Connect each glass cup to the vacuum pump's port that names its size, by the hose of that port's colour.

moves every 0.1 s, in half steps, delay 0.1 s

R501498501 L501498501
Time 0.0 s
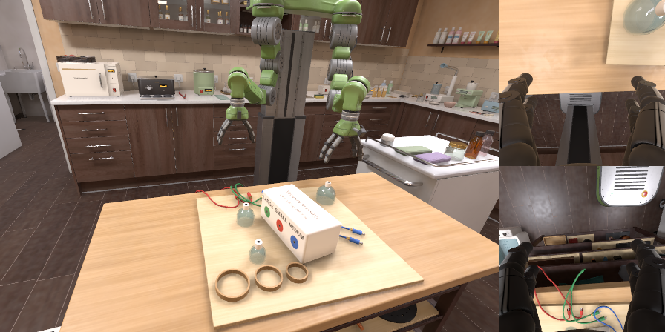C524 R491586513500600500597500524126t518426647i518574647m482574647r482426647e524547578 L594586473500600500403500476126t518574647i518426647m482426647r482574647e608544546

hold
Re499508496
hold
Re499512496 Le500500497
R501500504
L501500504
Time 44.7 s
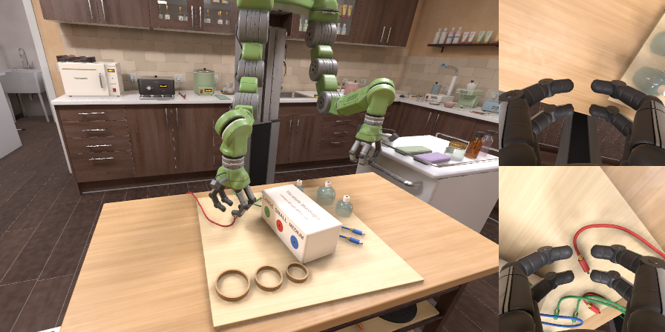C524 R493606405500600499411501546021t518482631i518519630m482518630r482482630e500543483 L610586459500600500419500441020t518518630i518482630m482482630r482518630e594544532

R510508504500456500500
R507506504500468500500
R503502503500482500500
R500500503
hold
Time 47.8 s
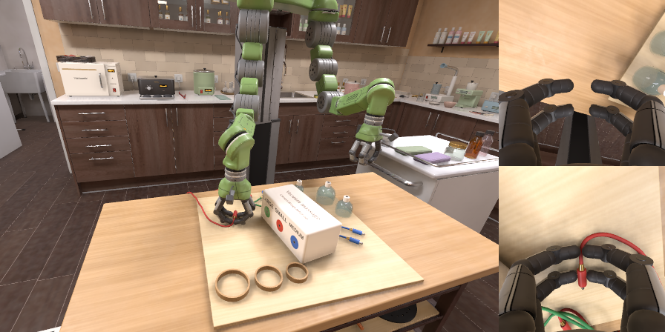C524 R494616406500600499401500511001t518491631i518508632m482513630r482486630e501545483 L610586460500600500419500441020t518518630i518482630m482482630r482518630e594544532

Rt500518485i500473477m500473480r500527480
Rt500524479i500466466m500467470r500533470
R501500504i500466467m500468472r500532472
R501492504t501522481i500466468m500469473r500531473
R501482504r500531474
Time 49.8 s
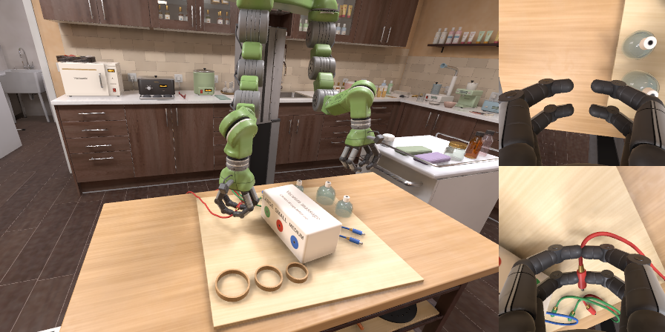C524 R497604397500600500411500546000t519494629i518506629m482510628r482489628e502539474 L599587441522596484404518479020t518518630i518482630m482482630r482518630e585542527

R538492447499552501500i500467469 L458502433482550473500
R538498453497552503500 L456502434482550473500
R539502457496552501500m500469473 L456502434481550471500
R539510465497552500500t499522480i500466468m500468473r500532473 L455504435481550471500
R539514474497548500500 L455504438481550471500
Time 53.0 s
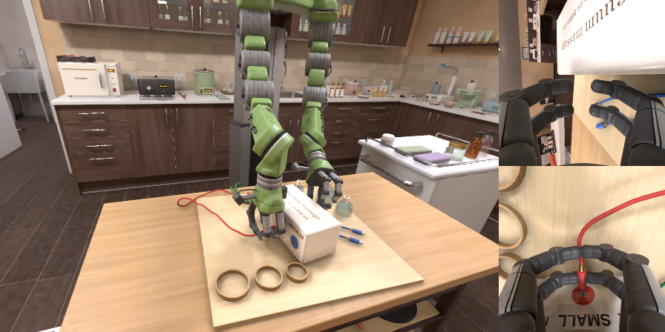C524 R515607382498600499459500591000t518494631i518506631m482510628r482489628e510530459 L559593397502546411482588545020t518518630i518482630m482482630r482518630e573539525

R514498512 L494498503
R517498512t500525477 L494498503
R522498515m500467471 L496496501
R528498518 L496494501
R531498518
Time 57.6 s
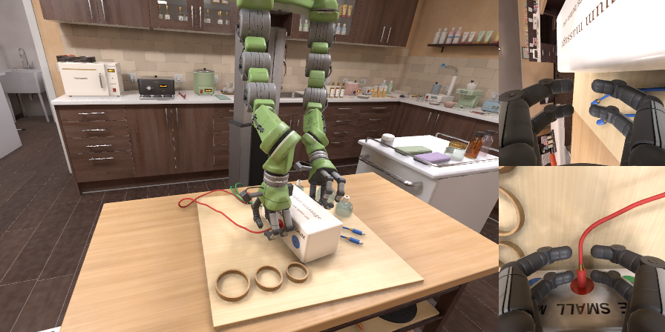C524 R518605384498600499459500591021t518482630i518518630m482518631r482481630e511531461 L561593398502546411482588545020t519519631i518482630m482482630r482518630e574541527

R460444516500530503500
R446450536501542504500
R438464557503550506500
R442480575504554507500
R449488585505556509500
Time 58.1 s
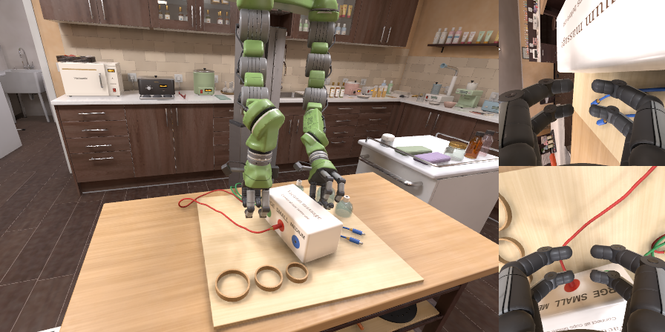C524 R505595393495600501492499600021t518482630i518518630m482518631r482482630e507536468 L561593398502546411482588545020t519519631i518482630m482482630r482518630e574541527

R461498590507556510500
R475504593507556510500
R488508595505556511500
R495512596505554511500
R501516593505554511500
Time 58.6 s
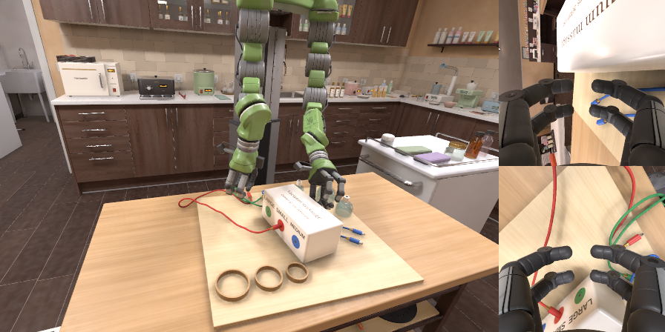C524 R497596419488599509547497588021t518482630i518518630m482518631r482482630e505545490 L561593398502546411482588545020t519519631i518482630m482482630r482518630e574541527

R504520591505554511500
R504526579507554510500
R504532565507550510500
R503528544508536509500
R502520523506520506500
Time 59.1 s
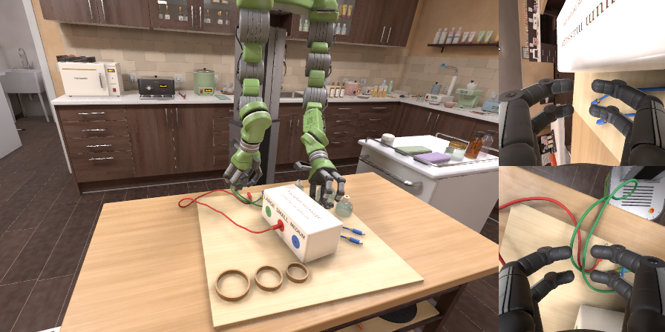C524 R498603438486597520581500559021t518482630i518518630m482518631r482482630e505550502 L561593398502546411482588545020t519519631i518482630m482482630r482518630e574541527

R503508509503510503500
R501502504
hold
hold
R498510504t500502500i500498500m500498500r500502500
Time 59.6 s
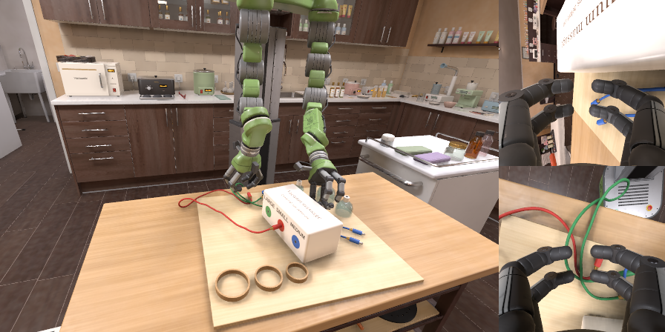C524 R498604439485596522583500555021t518482630i518518630m482518631r482482630e505550502 L561593398502546411482588545020t519519631i518482630m482482630r482518630e574541527

R500522503499498499500t500502499i500496498m500496498r500504498
R501524501t500510495i500484492m500484491r500516492
R500524503t500503500i500498500m500498500r500502500
R500524503t500508497i500489495m500489495r500511495
R500520503t500497503i500506504m500506504r500494504
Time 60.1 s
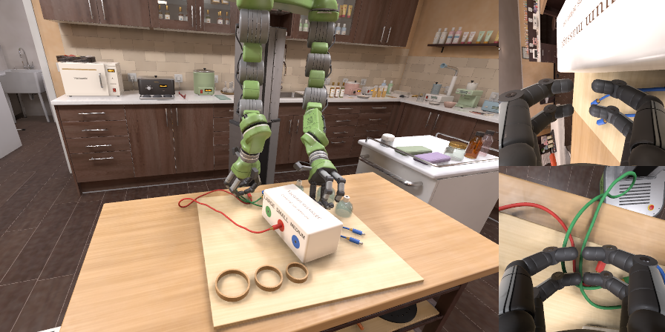C524 R498611439486597522583500556005t518488628i518510627m482509627r482490627e505553503 L561593398502546411482588545020t519519631i518482630m482482630r482518630e574541527

R501514504i500505503m500505503r500495503
R500510503
hold
Rm500503502r500498501
Rm500503502
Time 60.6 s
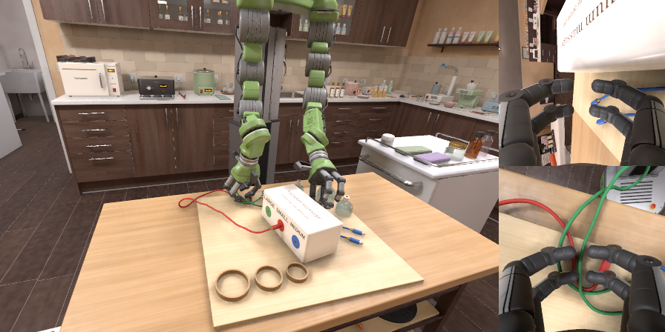C524 R498613439486597521583500556013t518485630i518514630m482513629r482486630e505553503 L561593398502546411482588545020t519519631i518482630m482482630r482518630e574541527

hold
Rm500503503
Rm500503503
Rm500503503
Rm500503503
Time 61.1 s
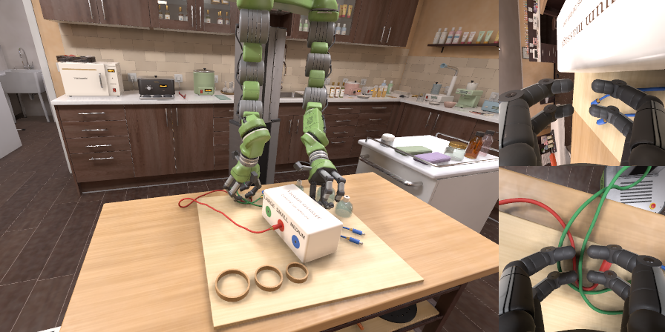C524 R498613438486597521583500556013t518485630i518514630m482514630r482486630e505553503 L561593398502546411482588545020t519519631i518482630m482482630r482518630e574541527

hold
Rt500503500i500498500m500499502r500502500
Rt500505500i500496500m500496501r500505500
Rm500496500
Rt500504500i500496500m500496500r500505500
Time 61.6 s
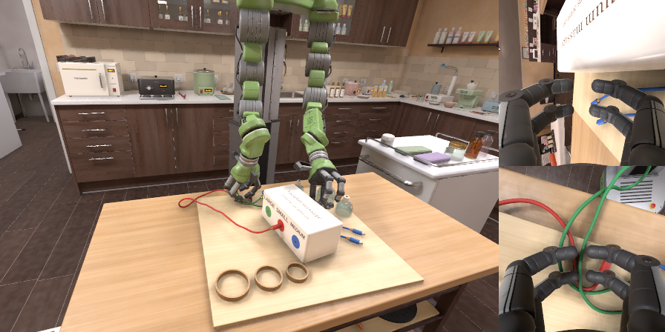C524 R498613438487597521583499556006t518490630i518511630m482510630r482489630e505553503 L561593398502546411482588545020t519519631i518482630m482482630r482518630e574541527

Rt500503500i500496500m500496500r500505500
Rt500503500i500496500m500496501r500505500
Rt500504500i500495500m500497501r500505500
Rt500504500i500495500m500496501r500505500
R501502504t500504500i500495500m500495500r500506499
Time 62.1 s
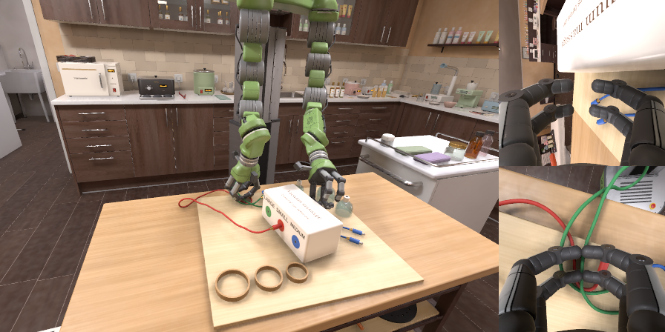C524 R498613438487597521583500556000t518494631i518507631m482507631r482493632e505553503 L561593398502546411482588545020t519519631i518482630m482482630r482518630e574541527

R501494504t500505500i500494500r500502499
R500486506t500506499i500494499m500499499r500502498
R500474503t500503497i500495497m500496497r500507496
R500466503t500507494i500488492m500489493r500514492
R501466504t500512490i500481486m500482488r500520486
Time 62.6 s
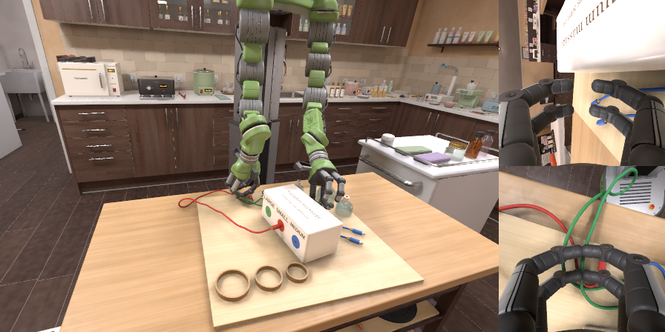C524 R498608439486597521583500556000t518495632i518506632m482507632r482493633e505552503 L561593398502546411482588545020t519519631i518482630m482482630r482518630e574541527

R501470504t500515488i500478482m500477483r500524481
R500482503i500478483
hold
hold
hold
